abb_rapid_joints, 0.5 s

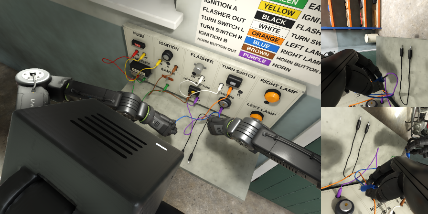R joints 97 49 -114 120 63 -34 -64, 507 -89 194, 82 10 -56, -44 74 -51, 3, tips 12 29 105, 21 46 105, 6 45 105, -9 36 47, -18 35 43. L joints 68 58 -90 132 58 -34 -47, 413 64 169, 64 -20 -74, 37 93 7, 7, tips 12 -29 105, 20 -48 105, 5 -49 105, -8 -34 48, -18 -35 43. Torso joints 769. Base. Camera 81 -81 868, 47 27 -84, 48 -88 -1
T_ROB_R: MoveAbsJ [97.4,48.6,-114.0,120.3,63.4,-33.9,-64.3], vmax, fine, tool0;
T_ROB_R: g_MoveTo 3.3;
T_ROB_R: Set_thumb [12.3,29.3,105.0];
T_ROB_R: Set_index [20.8,45.7,105.1];
T_ROB_R: Set_middle [6.1,44.6,105.4];
T_ROB_R: Set_ring [-8.7,36.2,47.0];
T_ROB_R: Set_little [-18.3,34.7,43.0];
T_ROB_L: MoveAbsJ [67.5,58.4,-90.1,132.2,58.3,-33.7,-46.8], vmax, fine, tool0;
T_ROB_L: g_MoveTo 6.8;
T_ROB_L: Set_thumb [12.5,-28.8,105.1];
T_ROB_L: Set_index [19.7,-47.5,105.4];
T_ROB_L: Set_middle [4.9,-48.8,104.9];
T_ROB_L: Set_ring [-8.2,-34.5,48.2];
T_ROB_L: Set_little [-18.3,-34.6,43.4];
Set_torso [768.7];
Set_base [0.0,0.0,0.0];

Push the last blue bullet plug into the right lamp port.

T_ROB_R: MoveAbsJ [94.2,47.8,-115.2,122.5,26.0,-44.2,-66.9], vmax, fine, tool0;
T_ROB_R: g_MoveTo 0.0;
T_ROB_R: Set_thumb [13.2,44.1,100.1];
T_ROB_R: Set_index [18.9,39.3,102.5];
T_ROB_R: Set_middle [4.9,37.3,101.3];
T_ROB_R: Set_ring [-8.9,35.5,47.4];
T_ROB_R: Set_little [-18.0,34.7,43.1];
T_ROB_L: MoveAbsJ [61.8,61.4,-86.6,136.8,36.5,-23.3,-53.1], vmax, fine, tool0;
T_ROB_L: g_MoveTo 0.0;
T_ROB_L: Set_thumb [14.2,-43.2,100.6];
T_ROB_L: Set_index [18.2,-39.6,102.5];
T_ROB_L: Set_middle [4.4,-42.4,102.2];
T_ROB_L: Set_ring [-8.2,-35.4,47.3];
T_ROB_L: Set_little [-18.3,-35.6,42.4];
